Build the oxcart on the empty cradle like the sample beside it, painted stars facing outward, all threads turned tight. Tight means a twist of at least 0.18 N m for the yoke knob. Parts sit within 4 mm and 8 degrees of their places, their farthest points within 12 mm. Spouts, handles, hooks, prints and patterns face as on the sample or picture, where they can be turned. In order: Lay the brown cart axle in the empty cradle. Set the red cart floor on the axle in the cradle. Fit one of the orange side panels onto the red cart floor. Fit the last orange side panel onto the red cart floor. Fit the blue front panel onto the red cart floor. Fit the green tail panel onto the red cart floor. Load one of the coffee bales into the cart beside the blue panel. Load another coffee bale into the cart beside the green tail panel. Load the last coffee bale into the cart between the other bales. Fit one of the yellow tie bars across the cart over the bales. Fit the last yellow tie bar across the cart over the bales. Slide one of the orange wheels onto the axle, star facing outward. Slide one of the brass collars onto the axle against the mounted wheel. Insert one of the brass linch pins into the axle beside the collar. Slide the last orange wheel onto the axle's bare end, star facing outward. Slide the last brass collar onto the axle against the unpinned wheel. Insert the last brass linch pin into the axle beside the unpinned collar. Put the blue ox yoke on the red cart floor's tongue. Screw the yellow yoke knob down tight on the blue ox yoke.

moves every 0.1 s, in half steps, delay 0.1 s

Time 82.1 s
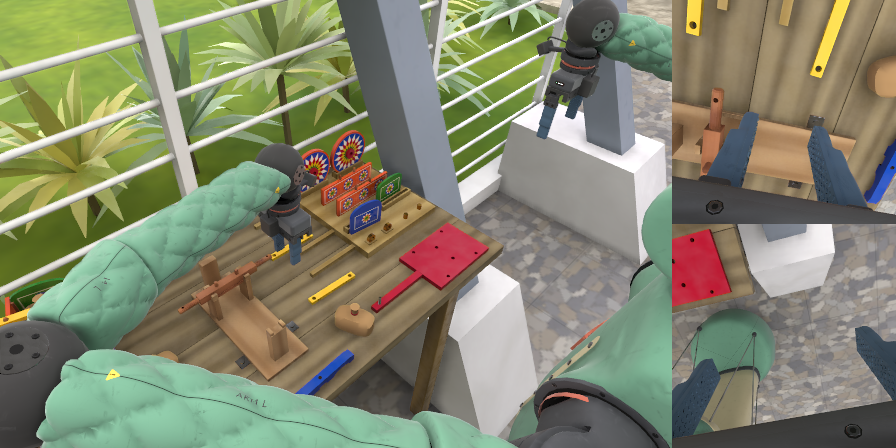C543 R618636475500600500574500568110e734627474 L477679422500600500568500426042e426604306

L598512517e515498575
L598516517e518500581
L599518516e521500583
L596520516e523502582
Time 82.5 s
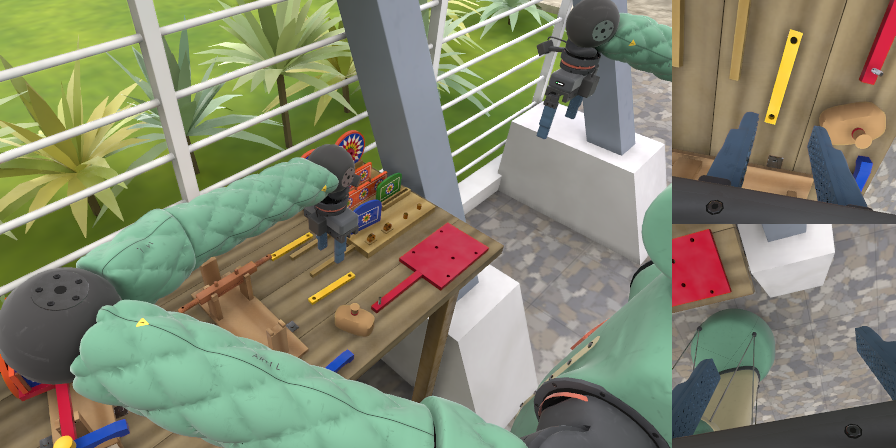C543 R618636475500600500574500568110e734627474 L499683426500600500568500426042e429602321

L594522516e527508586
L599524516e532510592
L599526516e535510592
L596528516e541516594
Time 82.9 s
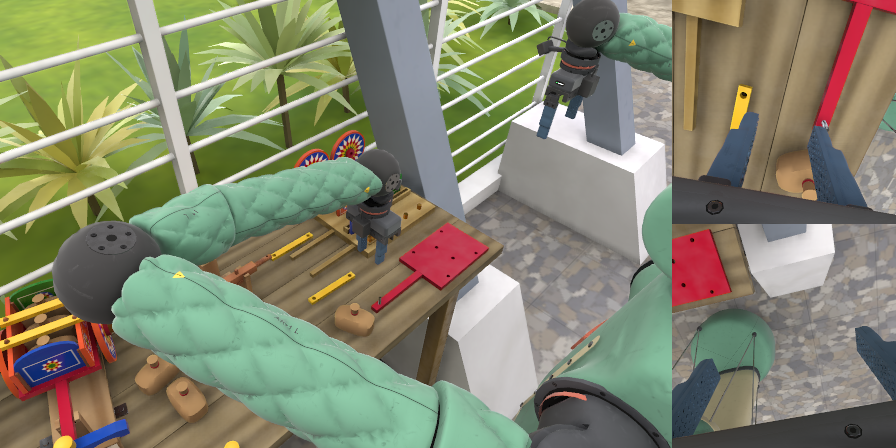C543 R618636475500600500574500568110e734627474 L520688430500600500568500426042e435602339

L591530516e540520589
L588534517e543522586
L576536512e540522576
L550530506
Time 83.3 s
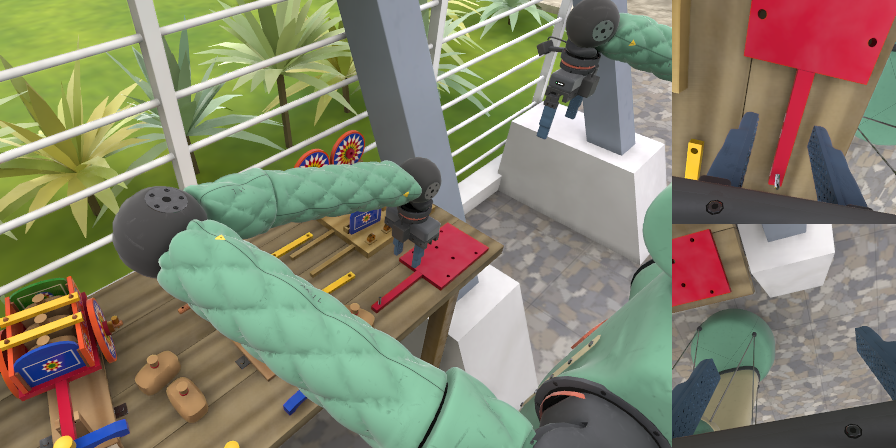C543 R618636475500600500574500568110e734627474 L540696435500600500568500426042e444605358

L527522502
L510512498
hold
hold
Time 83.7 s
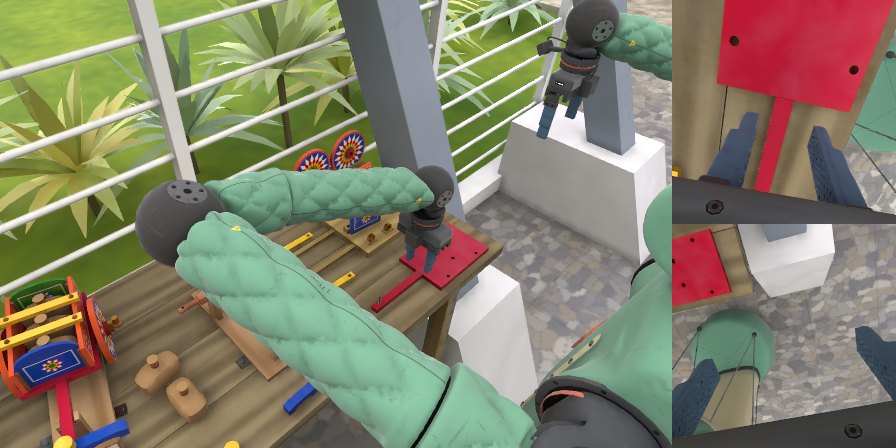C543 R617636475500600500574500568110e734626474 L546701435500600500568500427042e448607366

hold
L498518499
L497540497
L497542497
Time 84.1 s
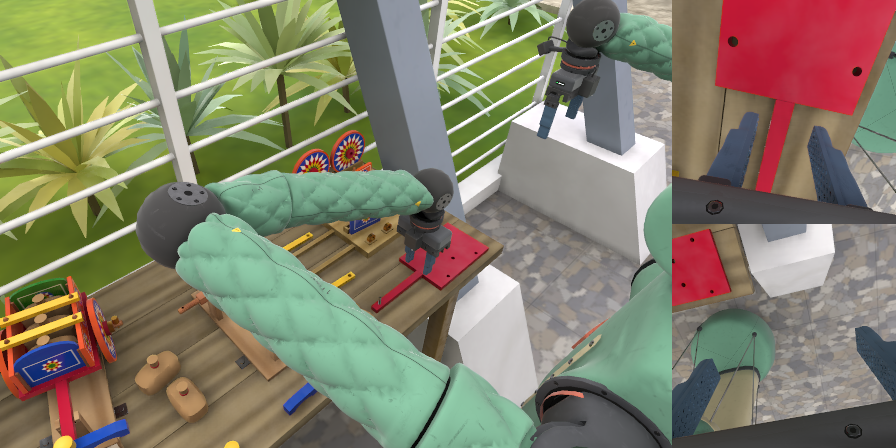C543 R618636475500600500574500568110e734626474 L545704435500600500568500426042e448609366

L500534497
L500526497
L500518497500500500500
L500510497
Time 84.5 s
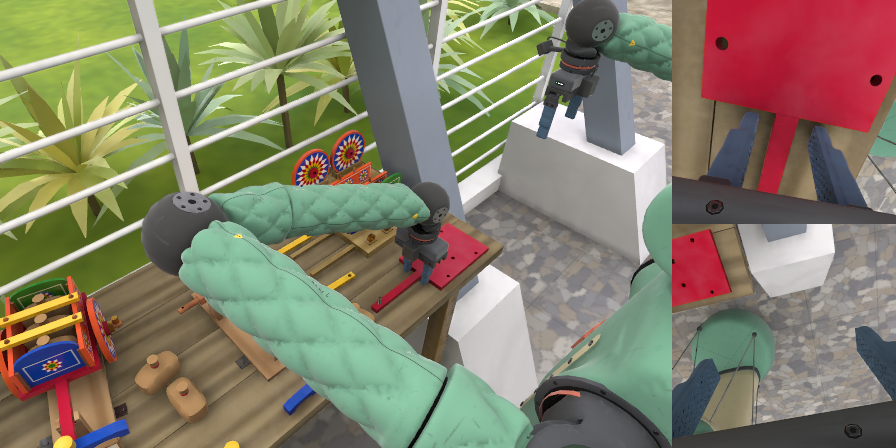C543 R618636475500600500574500568110e734626474 L545711435500600500568500426042e447614367

hold
L500498497
L500498497500500500460
L500498497500500500460
L501498498500500500460
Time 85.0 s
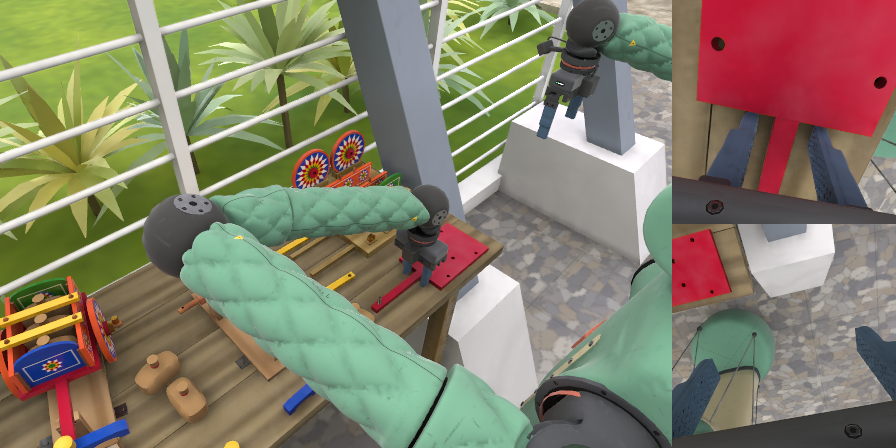C543 R618636475500600500574500568110e734626474 L545713435500600500568500426042e447615368

L501498498500500500480
hold
hold
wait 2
L500484497e502494501
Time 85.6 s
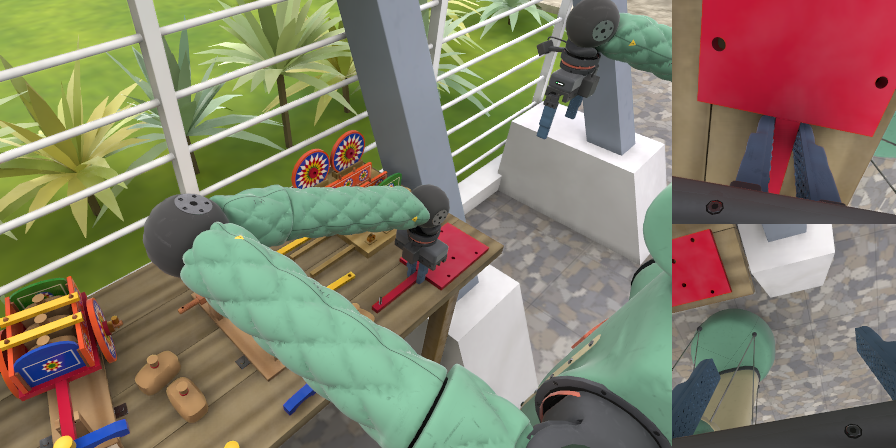C543 R618636475500600500574500568110e734626474 L545713435500600500568500426017e447615368

L497468497e501482496
L490442494501494498500e494472482
L478418486501488498500e484462463
L457412477501478498500e474458444
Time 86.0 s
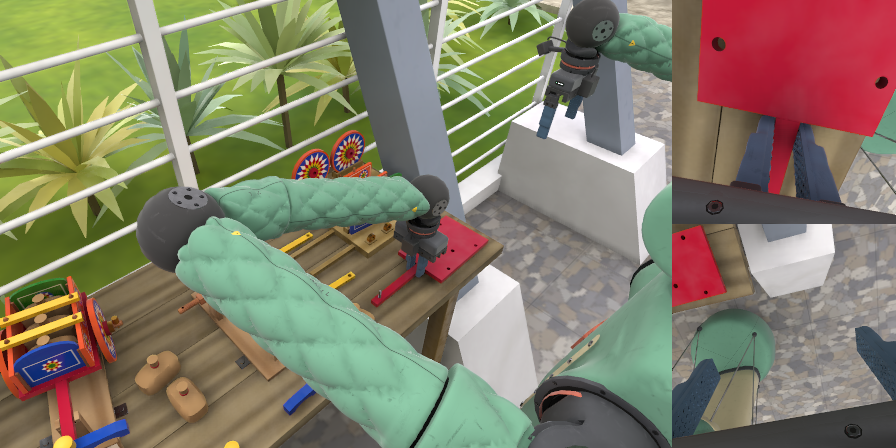C543 R618636475500600500574500568110e734627474 L543704435500600500570500429017e447610366

L436418467500466500500e465462426
L421430460500458500500e461466412
L416442457500456500500e461476407
L413452458501454498500e465480405
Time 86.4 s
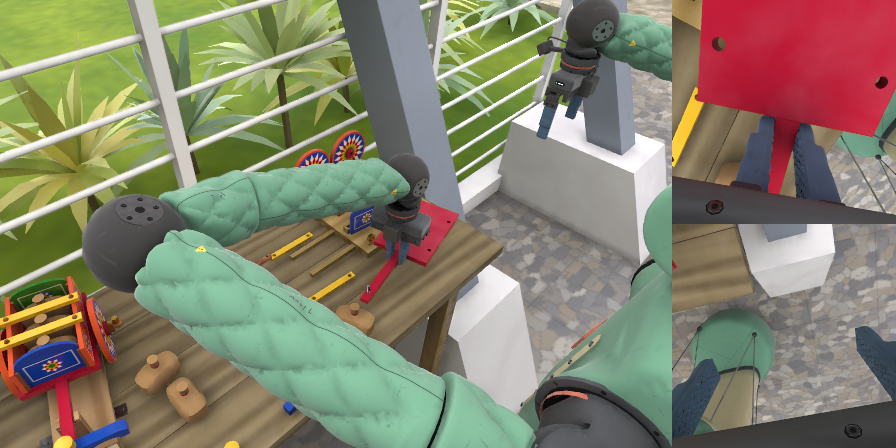C543 R617636475500600500574500568110e734626474 L529688428500600499586500450017e440600349

L410458455501452498500
L407464453502450501500
L407470453502450501500
L404472453500450500500e477498400
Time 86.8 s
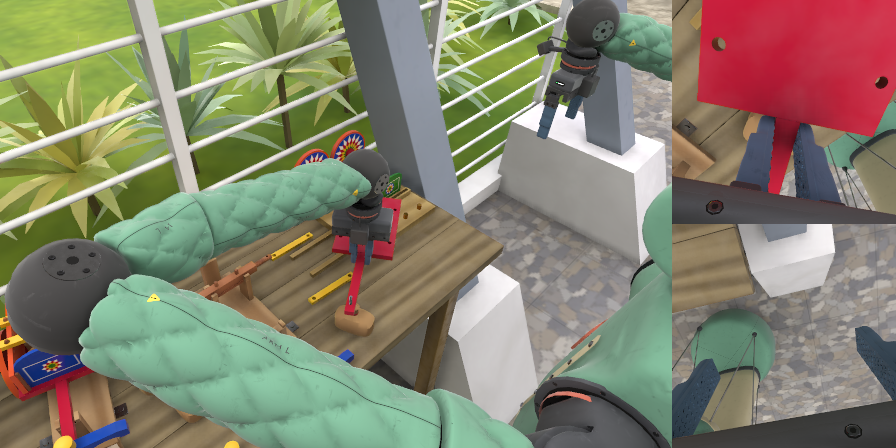C543 R618636475500600500574500568110e734627474 L509680418500600500599500485017e432596326

L402476452500450500500e483500405
L404482453502450501500e486504407
L401486453502448501500e488510409
L402490451500450500500e491516414
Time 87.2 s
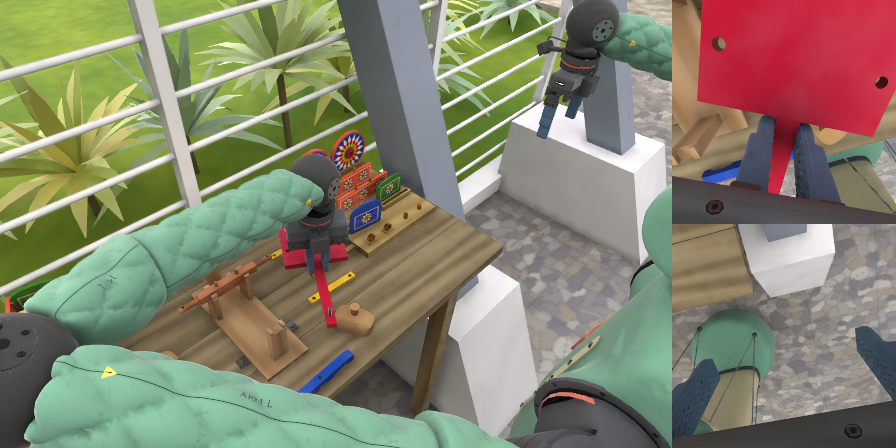C543 R618636475500600500574500568110e734627474 L487676408501600500597500525017e427596302

L404494453500450500500e495518420
L407504455500452503500e495522428
L414510459500456503500e496522439
L442516472502470501500e498516465
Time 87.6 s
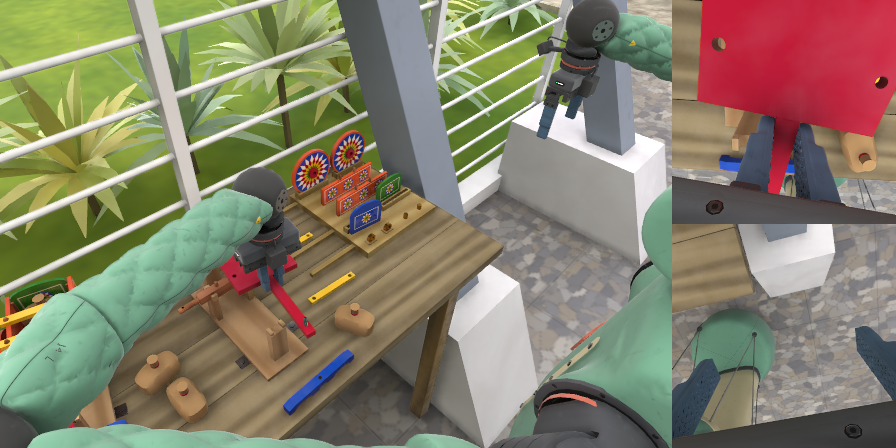C543 R618636475500600500574500568110e734627474 L466676398501600499581500559017e426600282

L469518484502486501500e498516487
L488510493500494503500e497510500
hold
hold
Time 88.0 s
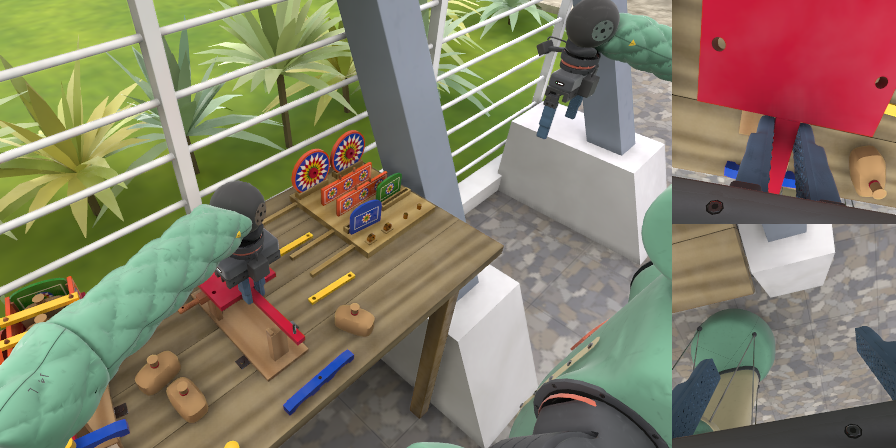C543 R617636475500600500574500568110e735627473 L460680395500600499573500568017e426603275

hold
L503518497
L503538497
L500540497
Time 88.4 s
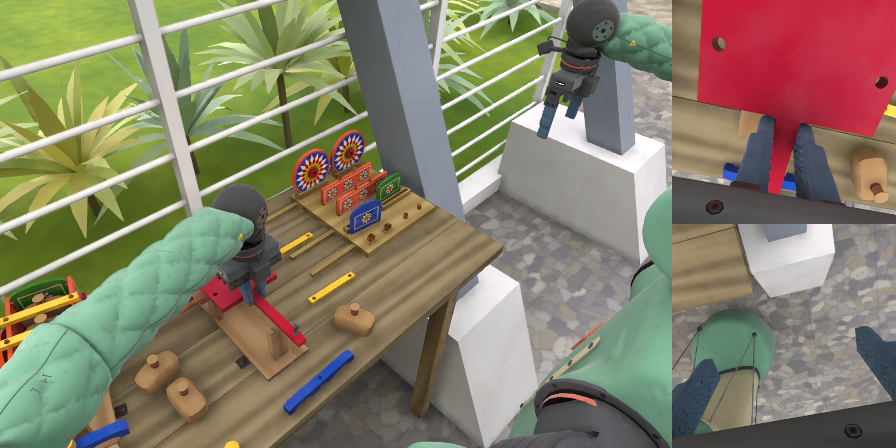C543 R618636475500600500574500568110e734627474 L460683395500600499573500568017e426603276

L498528499
L501520498
L501516496502500501500
L501512496498500499500
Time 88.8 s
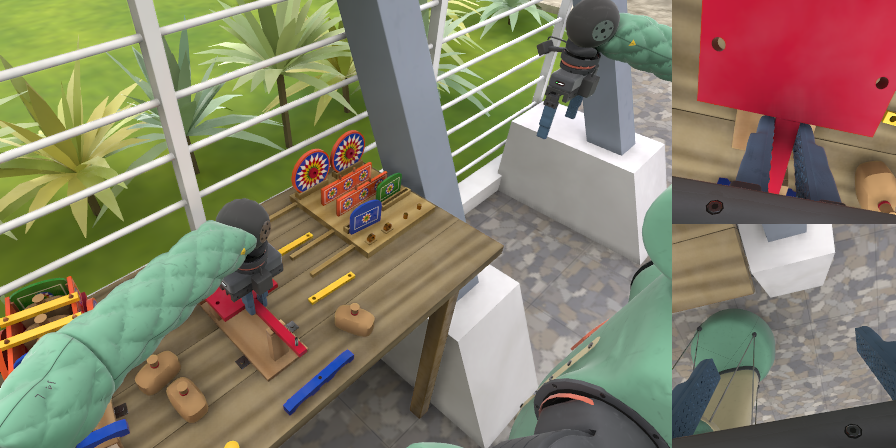C543 R618636475500600500574500568110e734627474 L460688395498600501573500568017e425606276

hold
hold
L501510496497500497513
Le498500512
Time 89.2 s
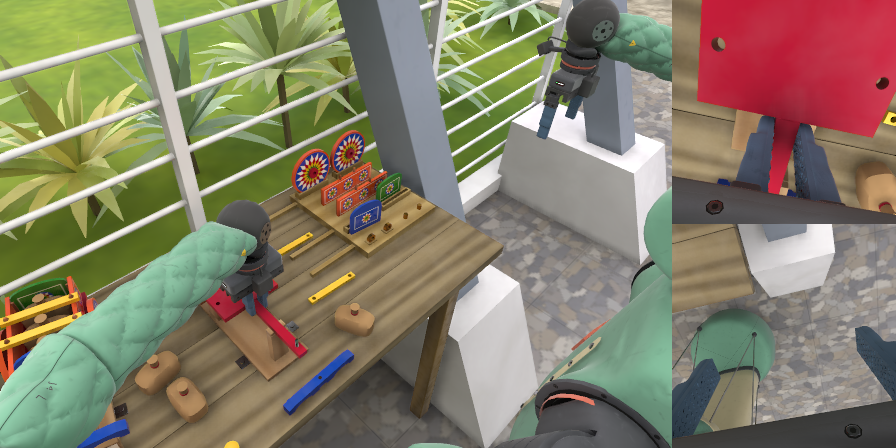C543 R618636475500600500574500568110e734627474 L460689395499600501573500568017e425607276

hold
L500504497
L500492497
L501486496
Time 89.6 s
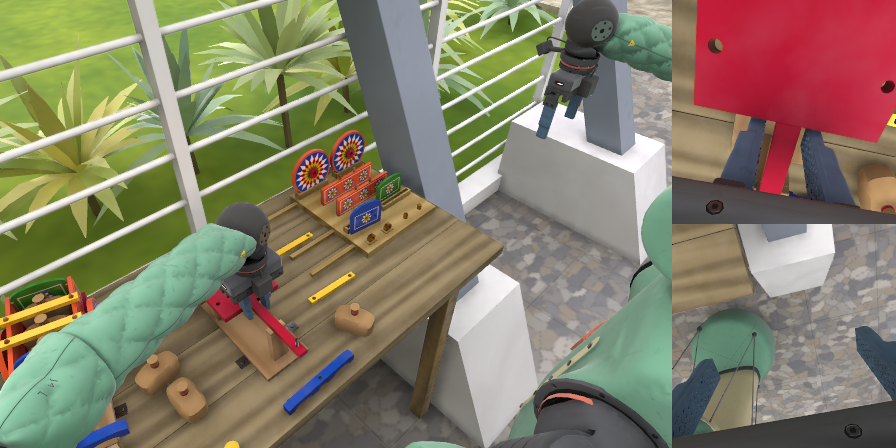C543 R617636475500600500574500568110e734627474 L460690395500600500573500568030e425607277

L503476497
L501464498
L492458506
L479460519e501484517
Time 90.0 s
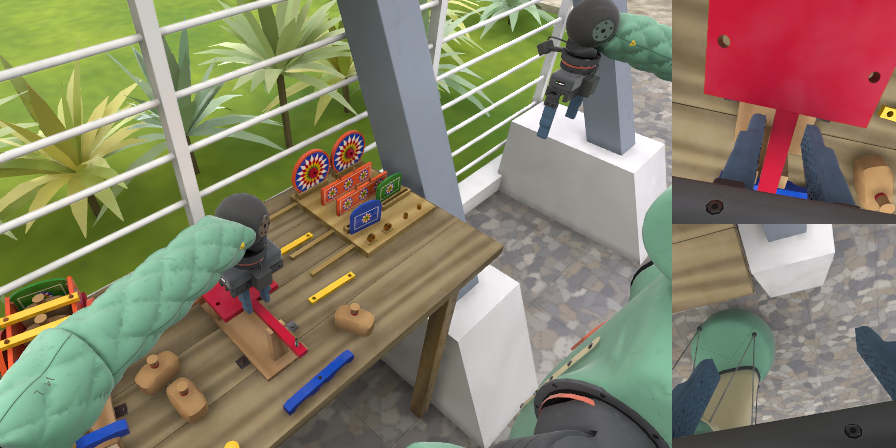C543 R618636475500600500574500568110e734627473 L460685395500600500573500568030e425605276

L466468534e501482533
L452480548e499488544
L445490556500500500470
L444500557
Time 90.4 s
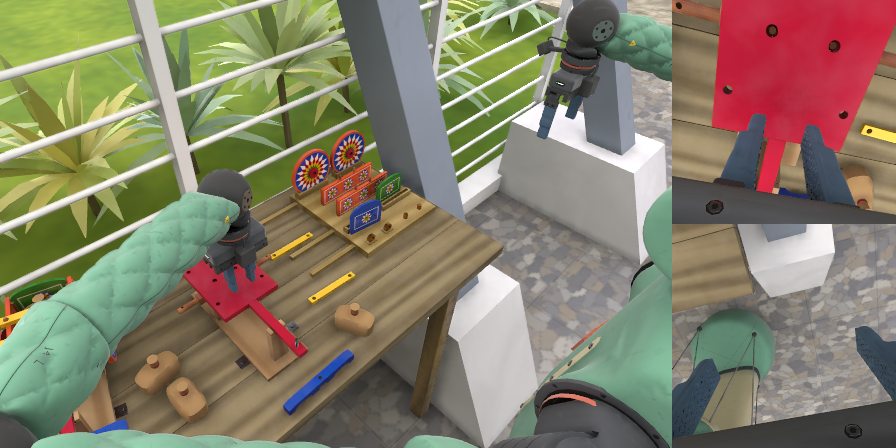C543 R618636475500600500574500568110e734627474 L451679404500600500573500568030e426602281

L452508548
L465514536
L479520519
L492524506e498508521
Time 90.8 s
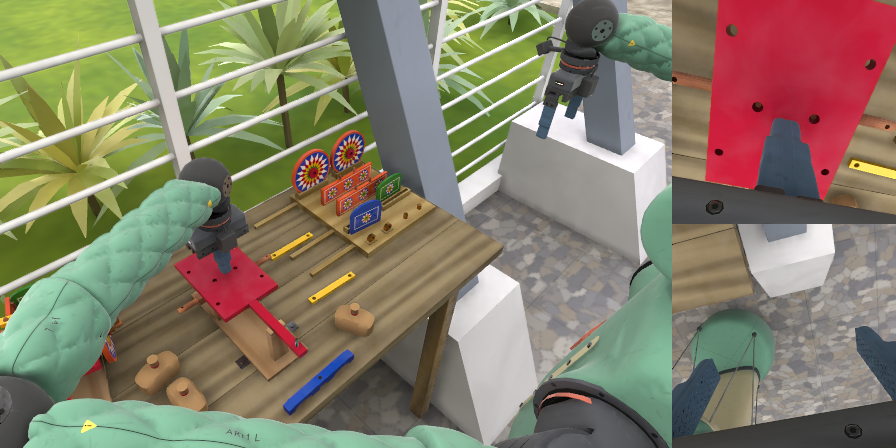C543 R617636475500600500574500568110e734627474 L442682414500600499573500568000e425603290

L498526499
L503526497
L501526496
L500524497
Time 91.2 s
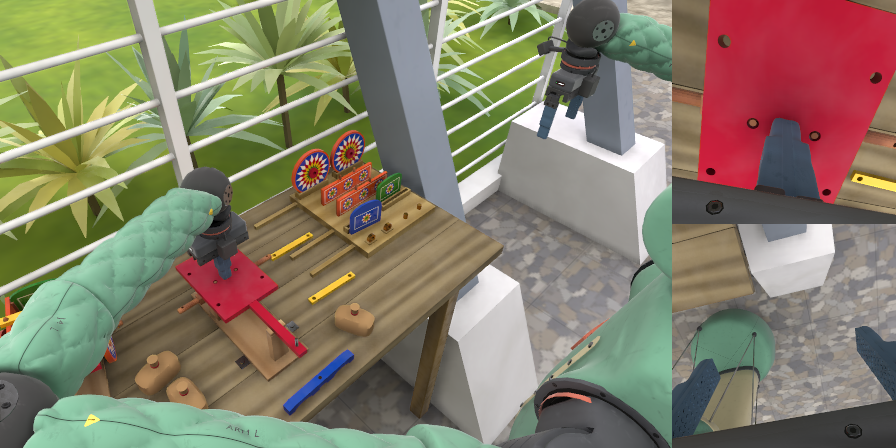C543 R618636475500600500574500568110e735627473 L442687415500600500573500568000e424605292

L500528497
hold
hold
L500522497
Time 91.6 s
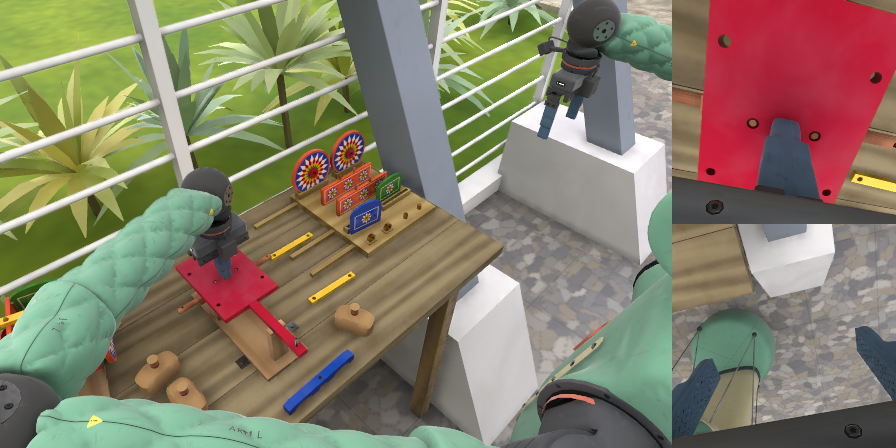C543 R618636475500600500574500568110e734627474 L442687415500600500573500568000e424605293

L500512497
L500494497
L503472500500502500500
L518450515502510501500e506478521
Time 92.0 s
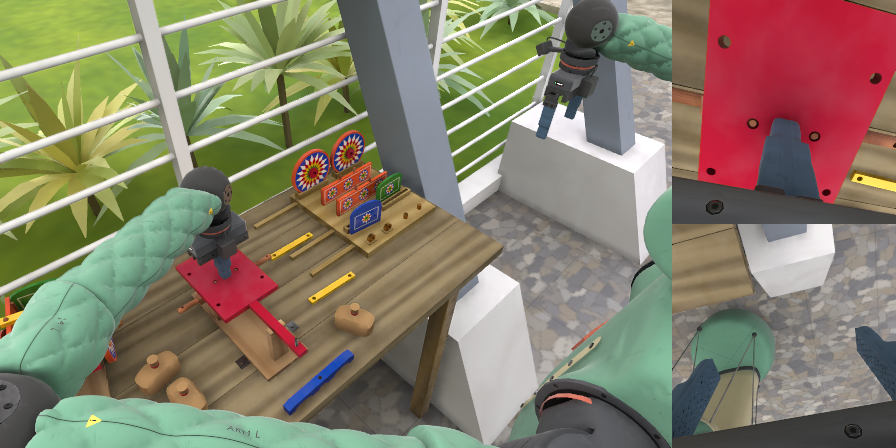C543 R617636475500600500574500568110e734627474 L441686415500600499573500568000e424605292

L538440535503520500500e509470545
L554452554500530500500
L562470566500536500532
L563486571500538500500
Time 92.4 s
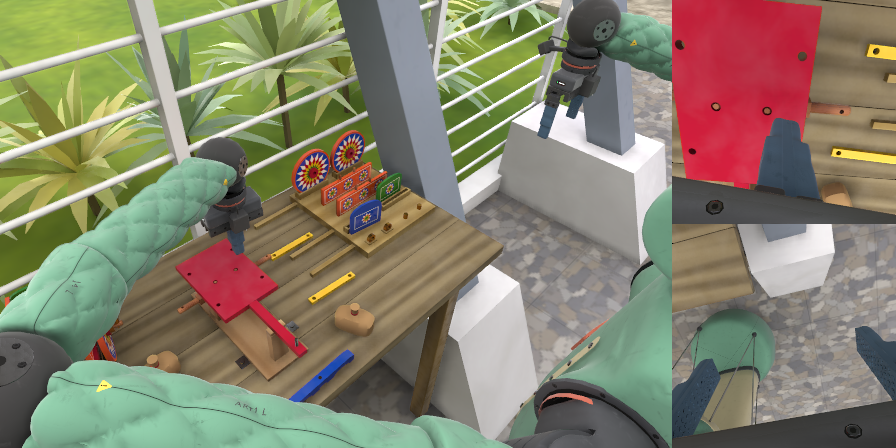C543 R618635475500600500574500567110e735627473 L451676424500600500584500554000e426600300

L561490570500538500500e516496592
L563494569501538498500e519496592
L565494568501538498500
L565498568500538500500
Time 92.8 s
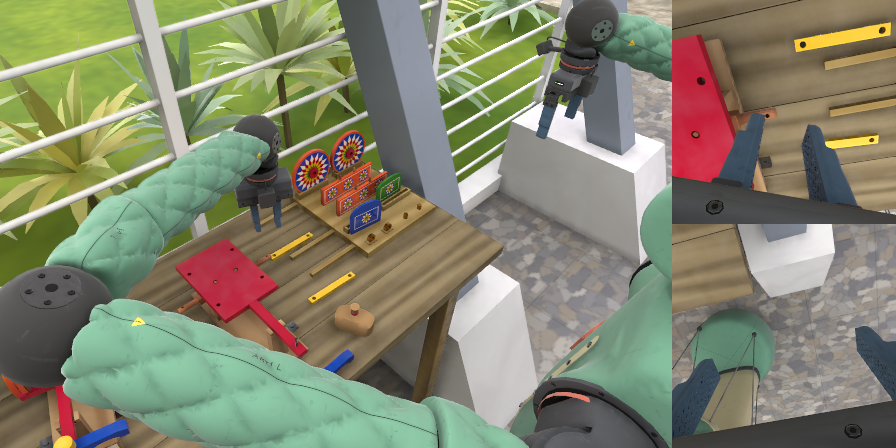C543 R617636475500600500574500568110e734627474 L464674441500600500596500528032e429598318

L563500569502538501500
L561502570503538500500
L561504567501538498500e533510591
L563504569500538500500
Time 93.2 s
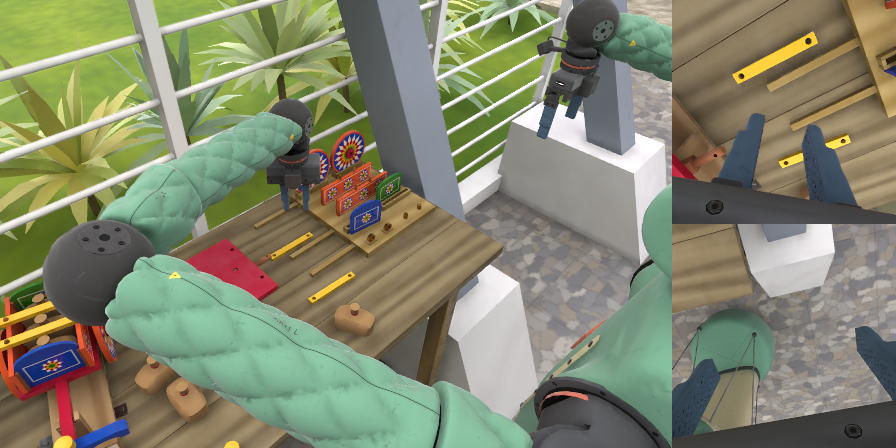C543 R618636475500600500574500568110e734627474 L478675457500600500600500499032e434600337

L564504570502538501500
L561508567503536500500
L563508569501538498500
L564510570500538500500
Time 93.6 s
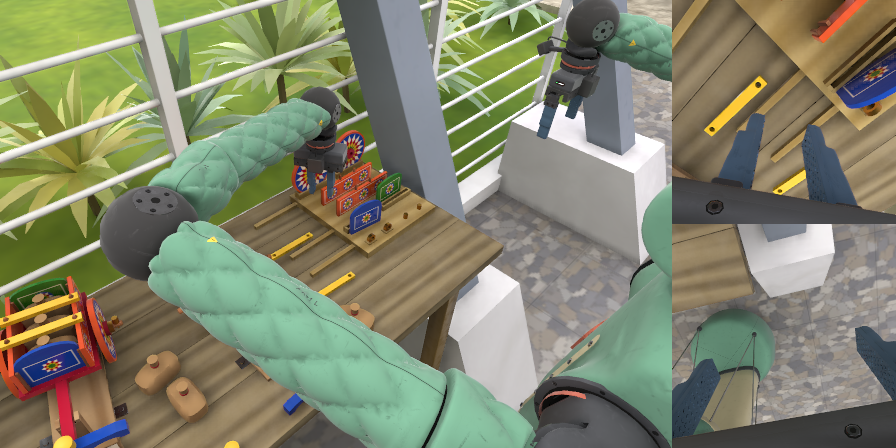C543 R618636475500600500574500568110e734627474 L492677473500600500595500470032e442601354

L561514567500536500500
L561514567503536500500e554526582
L564516567503538500500e560526584
L562522566502538501500
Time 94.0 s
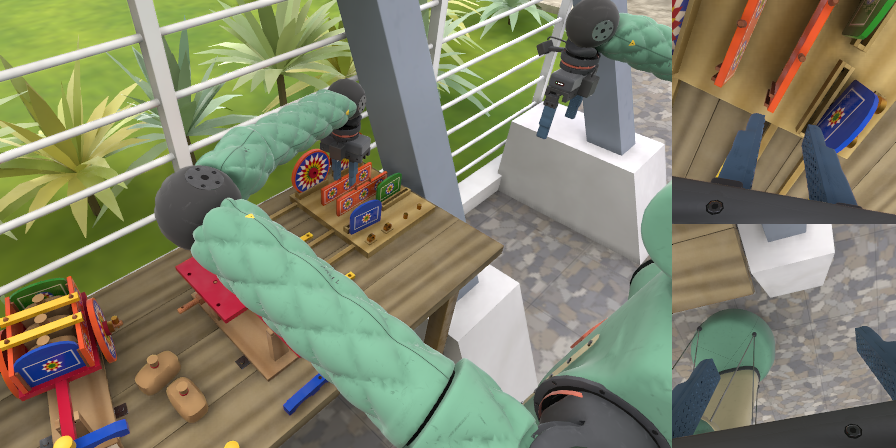C543 R618636475500600500574500568110e734627474 L506681488500600500583500444032e453606372

L556526561500534500500
L536526541500522500500
L520522522503512500500
L506510505503504500500
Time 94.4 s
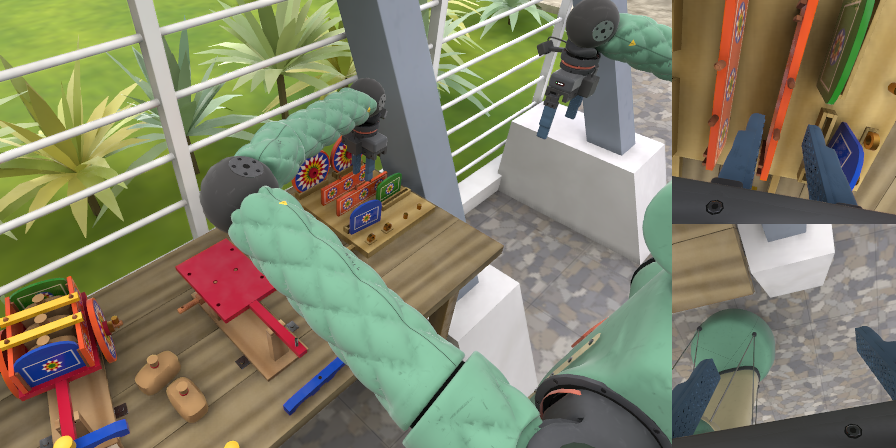C543 R618636475500600500574500568110e734626474 L516687500500600499569500427032e463612386

L503502497
hold
hold
L498518499500502500500
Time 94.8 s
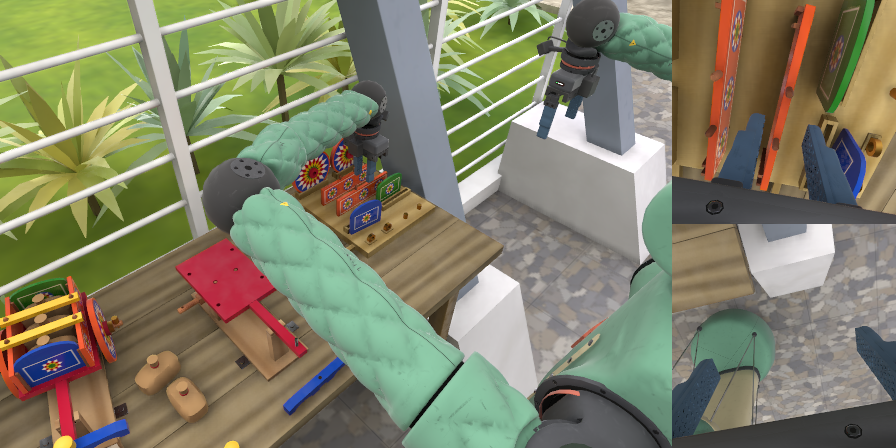C543 R618636475500600500574500568110e734626474 L517688501500600500568500427032e464613387

L497538497
L497542497
L500534497
L501524496
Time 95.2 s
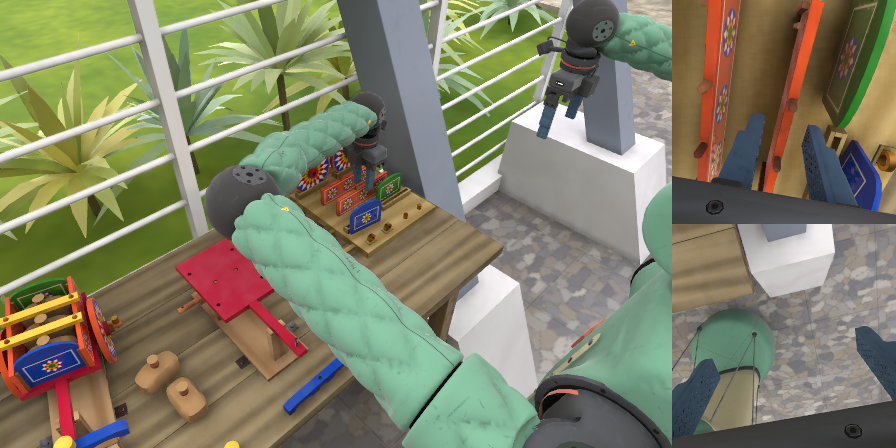C543 R618636475500600500574500568110e734626474 L517696501500600500567500426032e464617387

L501518496
L500510497
hold
hold
